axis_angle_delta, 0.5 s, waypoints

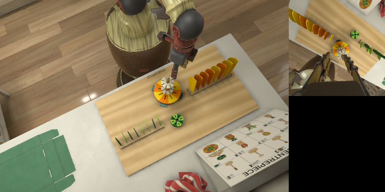R 400 143 237, -2 -4 -100, 80 -60 1, 48. Camera 780 29 1028, -34 -4 -94, 12 99 -8

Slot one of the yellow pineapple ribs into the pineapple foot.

position: -1.1 5.8 0.2; rotation: -0.08 0.02 1.00 49.3; gripper: 1.3
